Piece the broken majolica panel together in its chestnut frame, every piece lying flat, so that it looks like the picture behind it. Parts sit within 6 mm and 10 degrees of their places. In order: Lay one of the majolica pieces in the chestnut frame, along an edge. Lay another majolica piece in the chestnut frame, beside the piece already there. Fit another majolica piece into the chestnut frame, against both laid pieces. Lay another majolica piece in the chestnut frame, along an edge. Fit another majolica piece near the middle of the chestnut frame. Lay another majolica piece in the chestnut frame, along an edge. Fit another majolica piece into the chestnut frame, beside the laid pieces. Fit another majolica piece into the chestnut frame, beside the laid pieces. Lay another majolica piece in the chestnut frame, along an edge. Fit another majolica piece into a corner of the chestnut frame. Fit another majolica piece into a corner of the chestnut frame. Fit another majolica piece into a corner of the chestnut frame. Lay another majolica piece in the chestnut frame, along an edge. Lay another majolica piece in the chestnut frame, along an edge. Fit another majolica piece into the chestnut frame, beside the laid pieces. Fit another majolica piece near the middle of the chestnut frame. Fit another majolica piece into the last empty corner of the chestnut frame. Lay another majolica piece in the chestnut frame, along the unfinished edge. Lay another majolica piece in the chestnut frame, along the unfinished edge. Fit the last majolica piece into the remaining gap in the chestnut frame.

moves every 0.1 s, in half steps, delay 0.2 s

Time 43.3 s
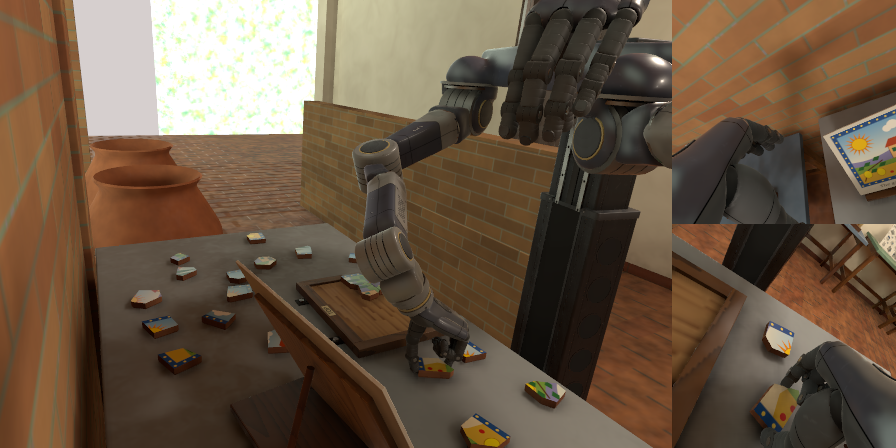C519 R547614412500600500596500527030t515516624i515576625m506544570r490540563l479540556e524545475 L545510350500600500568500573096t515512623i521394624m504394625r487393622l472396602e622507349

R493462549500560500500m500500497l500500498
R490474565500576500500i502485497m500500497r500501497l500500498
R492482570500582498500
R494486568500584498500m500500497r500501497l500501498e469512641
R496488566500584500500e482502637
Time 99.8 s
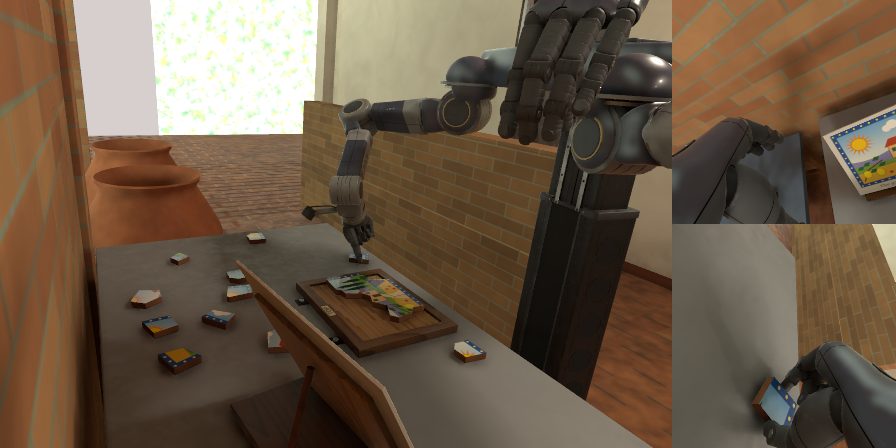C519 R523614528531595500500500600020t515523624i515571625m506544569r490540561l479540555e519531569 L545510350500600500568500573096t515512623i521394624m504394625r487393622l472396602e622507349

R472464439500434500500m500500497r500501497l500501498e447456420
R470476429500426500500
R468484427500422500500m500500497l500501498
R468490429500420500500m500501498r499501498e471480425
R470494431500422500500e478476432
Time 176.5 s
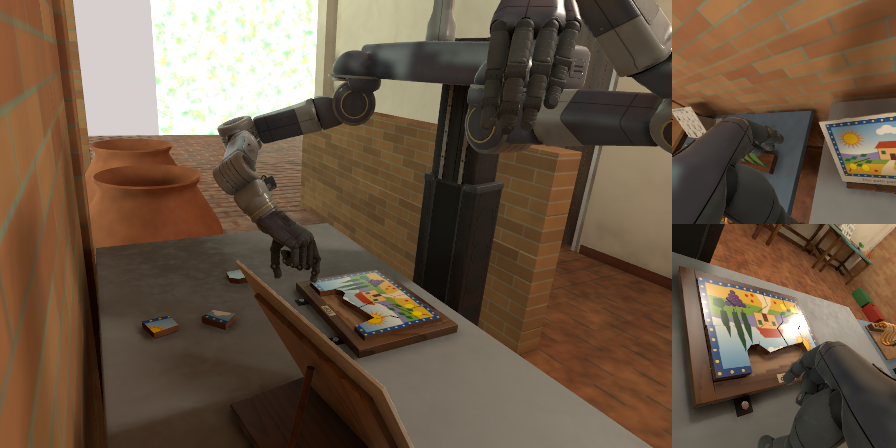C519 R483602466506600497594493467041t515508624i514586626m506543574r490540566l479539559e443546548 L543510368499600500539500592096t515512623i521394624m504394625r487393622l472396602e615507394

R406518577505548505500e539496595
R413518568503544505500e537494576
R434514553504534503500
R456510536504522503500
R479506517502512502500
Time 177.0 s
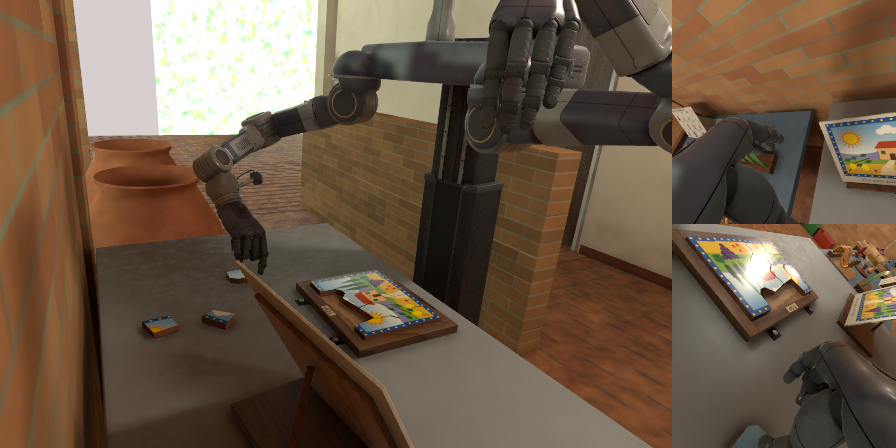C519 R456607487501600498570498428041t515509624i514586626m506543574r490540566l479539559e452545578 L542510369500600500539500592096t515512623i521394624m504394625r487393622l472396602e614507394

hold
hold
hold
hold
hold
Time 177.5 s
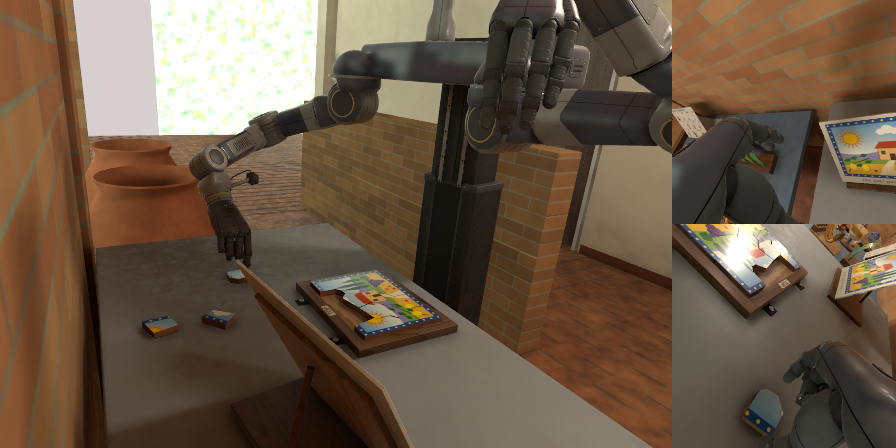C519 R450609492500600500561500421041t515509624i514586626m506543574r490540566l479539559e455545582 L542510369500600500539500592096t515512623i521394624m504394625r487393622l472396602e614507394

R502498500
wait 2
R500500500
hold
R502504500t500505500i500497500
R502514502
R502522502i500497500
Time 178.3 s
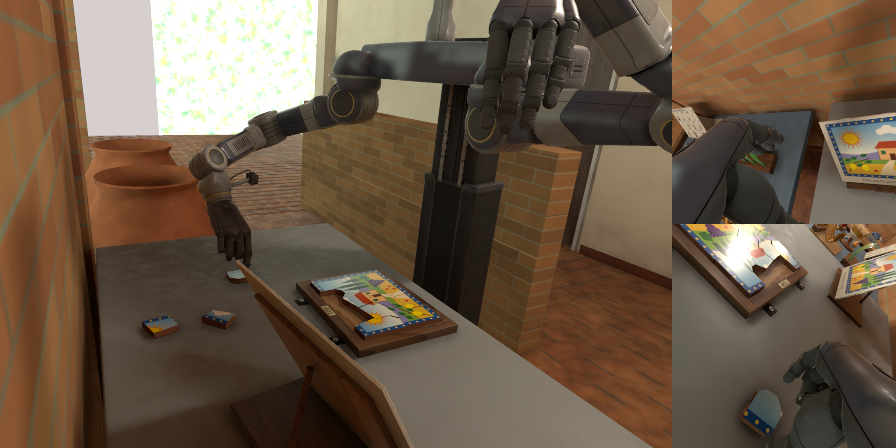C519 R450609491499600500562500421041t515509624i514586626m506543574r490540566l479539559e455545582 L542510369500600500539500592096t515512623i521394624m504394625r487393622l472396602e614507394

R502522502500500500500t500504500i500496500
R502518500i500496500
R500516500t500503500i500496500e497502493
R500514502t500503500i500494500
R502510502t500504500
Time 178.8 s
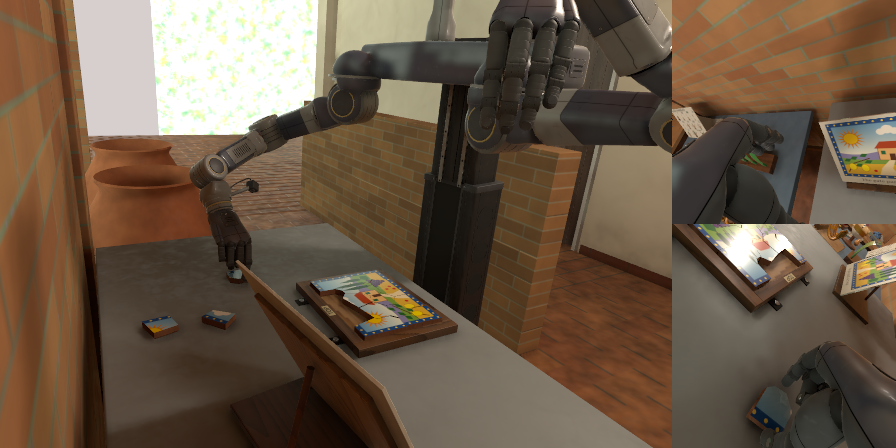C519 R450615491500600500562500421031t515515624i515579626m506543574r490540566l479539559e455547581 L542510369500600500539500592096t515512623i521394624m504394625r487393622l472396602e614507394

R502506502i500494500
Rt500499500i500493500
Rt501504500i501494499
Rt501510499i502489498m500500497r500500498l500501498
Rt501517497i502486497r500500497l501500497
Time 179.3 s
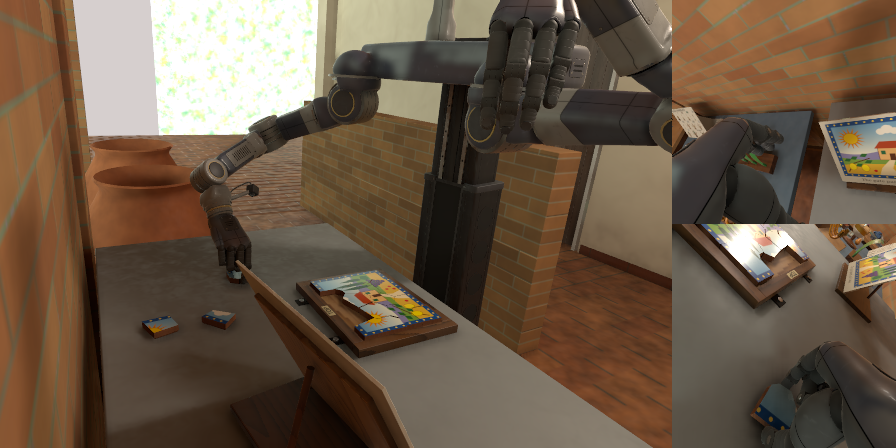C519 R450616491500600500562500421028t515516624i514574626m506543574r490540566l479539559e456548581 L542510369500600500539500592096t515512623i521394624m504394625r487393622l472396602e614507394

Rm500500497l501501497
R502488500t501517497i501485497m500500497r500500497l501501498
R504468499500498500500t501516497m500500497r500500497l501500498
R524456489500480500500m500500497l500500498
R557458472500454500500m500500497r500500497l500500498e464480456
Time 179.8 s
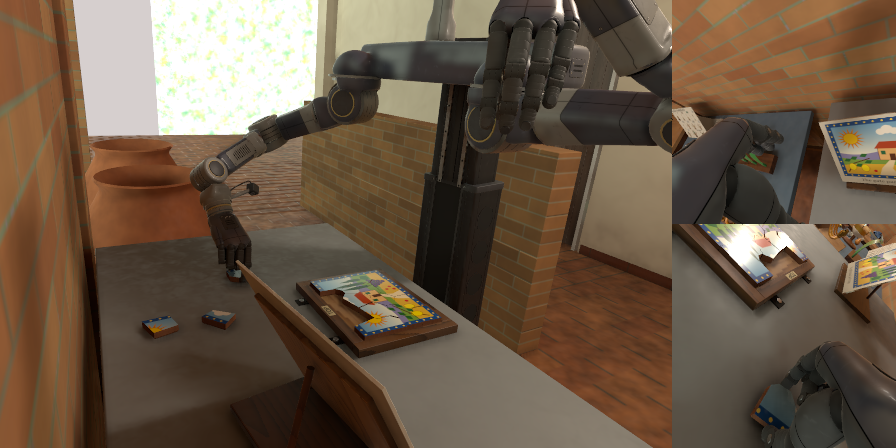C519 R450614491500600500562500421025t515518624i515573626m506543570r490540562l479540556e456548581 L542510369500600500539500592096t515512623i521394624m504394625r487393622l472396602e614507394

R579464459500436500500e452482426
R588470454500428500500m500500497r499501497l500501498e451486406
R592480453500426500500e457492391
R592490453500426500500m500500497l500501498e467500378
R592498453500426500500e477498367
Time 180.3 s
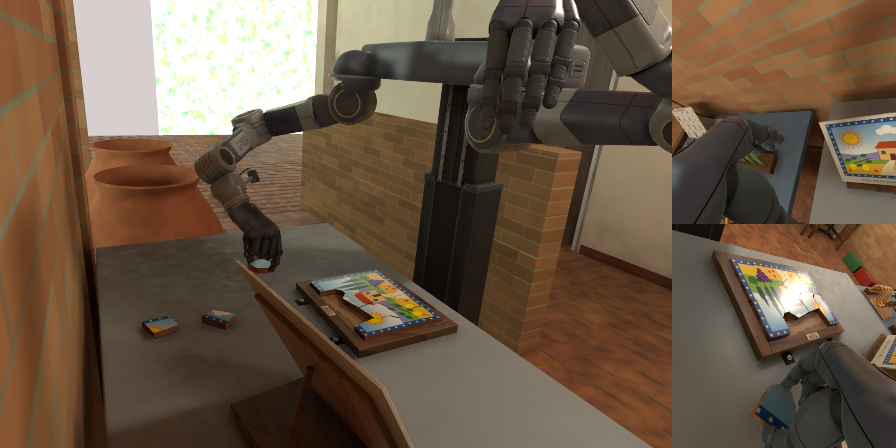C519 R468605482500600500592500462025t515518624i514573626m506544566r490541558l479541553e446543567 L542510368500600500539500592096t515512623i521394624m504394625r487393622l472396602e614507394

R592504453500426498500m500501498r500501499e492502359
R587510456500428498500e509504358
R585514460500432500500e522504364
R570512466500444500500m500501500r500501499
R548508477498462500500
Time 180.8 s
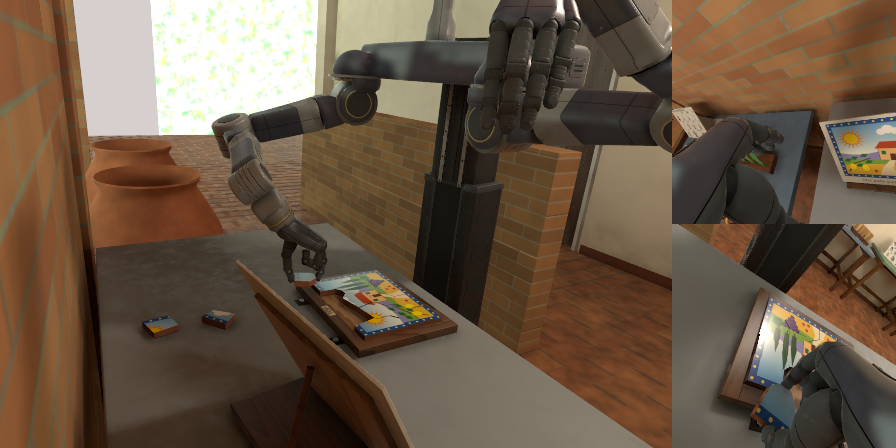C519 R495606467500600500593500537026t515518624i514573626m506544563r490542557l478541551e443543523 L542510368500600500539500592096t515512623i521394624m504394625r487393622l472396602e614507394

R528506490498478500500
hold
hold
R500498502
R502498500500500500500
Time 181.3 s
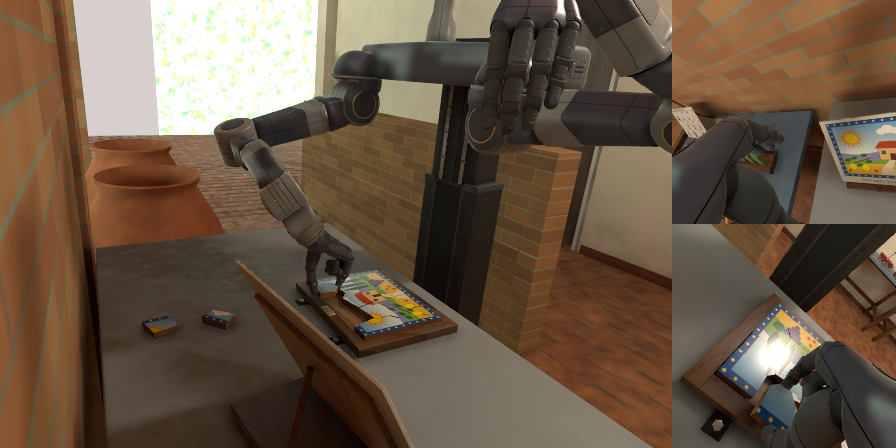C519 R502608464500600500584500554026t515518624i514573626m506545563r490542556l478541551e447544512 L542510368500600500539500592096t515512623i521394624m504394625r487393622l472396602e614507394

hold
hold
R499500504
hold
R497500506
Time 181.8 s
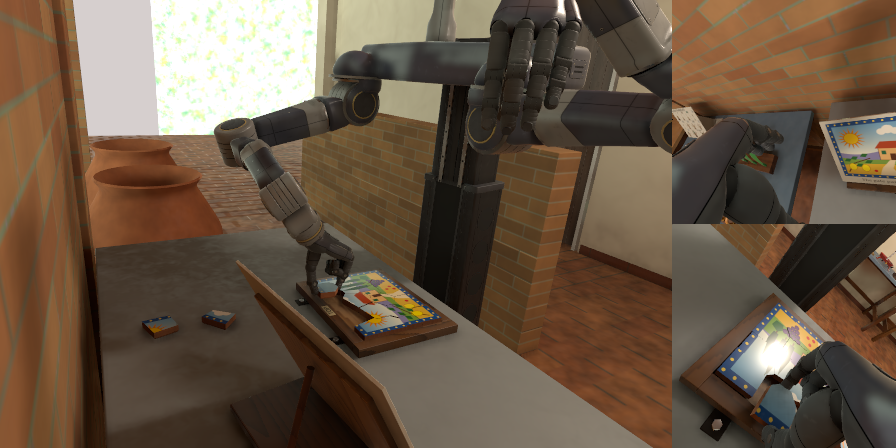C519 R502608463500600500584500554026t515518624i514573626m506545563r490542556l478541551e447544512 L543510368500600500539500592096t515512623i521394624m504394625r487393622l472396602e614507394

R497500506
hold
hold
R505506505497500508500
R509512505492500515500
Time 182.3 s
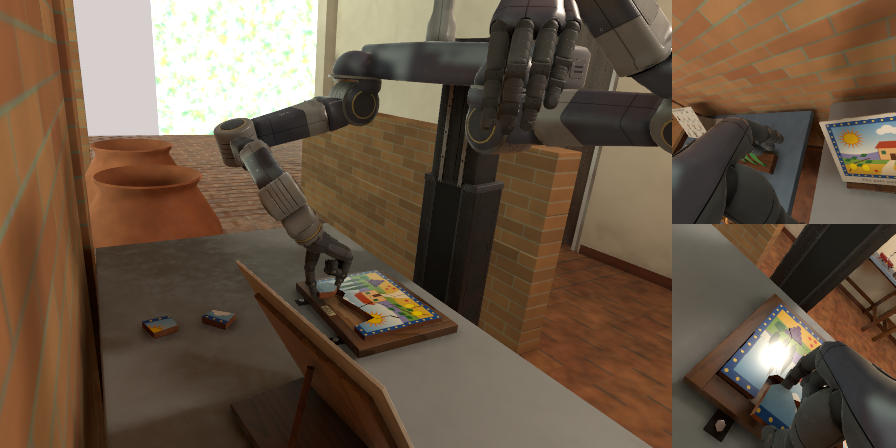C519 R501608464500600500584500554026t515518624i514573626m506545563r490542556l478541551e447544513 L542510368500600500539500592096t515512623i521394624m504394625r487393622l472396602e614507394

R507514505489500517500
R505512505491500517500e499486494
R503510505492500513500e501488490
R504510503495500509500
R502504502497500506500
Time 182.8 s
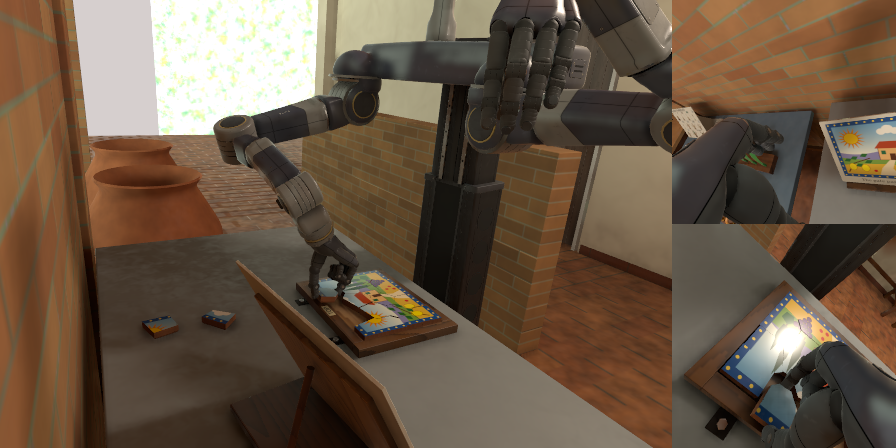C519 R503611464487599493583515554026t515518624i514573626m506545563r490542556l478541551e447542512 L542510368500600500539500592096t515512623i521394624m504394625r487393622l472396602e614507394

hold
hold
Rt500511498i502488498
R500500502502500500500t500504500i501496500
R496500501502500498500t500499500i500501500
R492498499503500492500t500498500i499502500
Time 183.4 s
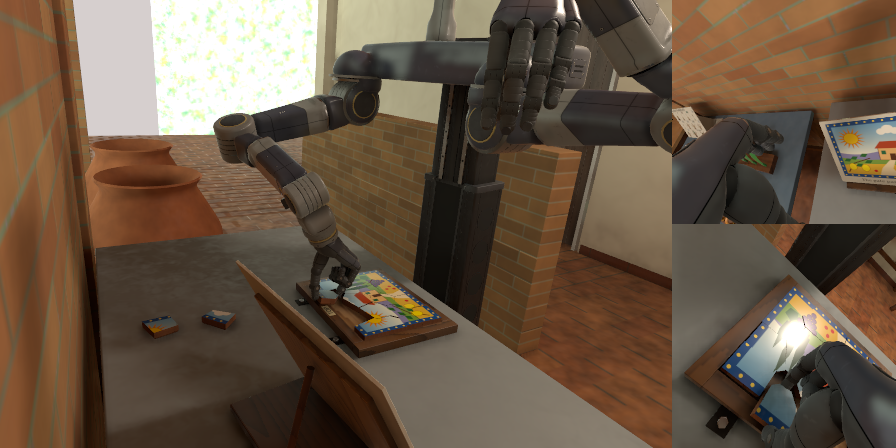C519 R503612464483598492582518554027t515518624i515573626m506545563r490542556l478541551e447541511 L542510368500600500539500592096t515512623i521394624m504394625r487393622l472396602e614507394

R492496499509500483500t500497500i499503500
R494492499516500472500t500496500i500503500
R494490499521500467500
R496492499521500467500t501500500i501502500m500499504r500498502l500499502e514520488
R503496505513500478500m500498507r500498506l500499503
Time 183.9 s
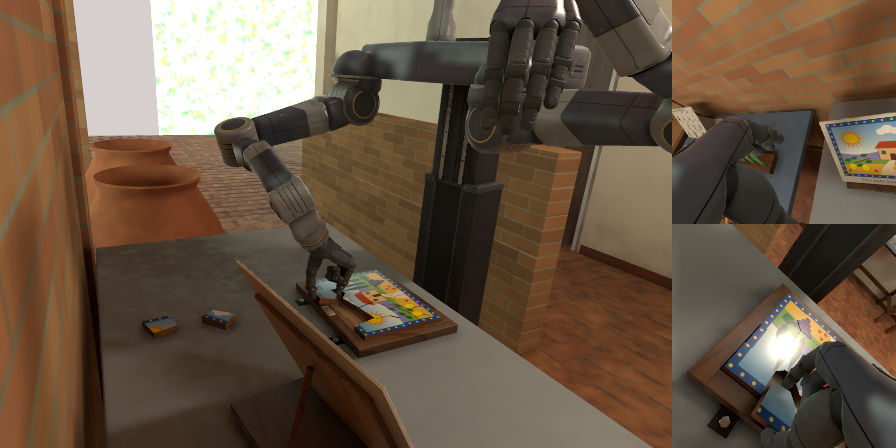C519 R501611464499600501584500555032t515514624i514578626m506545563r490542556l478541551e449546511 L542510368500600500539500592096t515512623i521394624m504394625r487393622l472396602e614507394

R513498510505500493500t500501500m500498507r500500505
R518500515m500500506r500500503l501499505
R518502515m500500504r500500502
R514502512r500500502l501499504
R511502510r500500502l500500502
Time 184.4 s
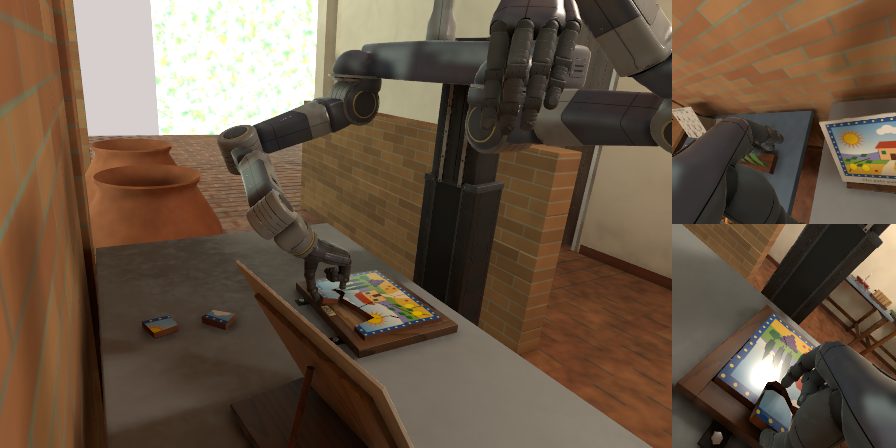C519 R504610466512599510583484554032t515514624i515579626m506543571r490541561l479540556e450548511 L543510368500600500539500592096t515512623i521394624m504394625r487393622l472396602e615507394

R507500507r500500502l500500501
hold
Rt500501500r500499501
hold
Rr500500501
hold
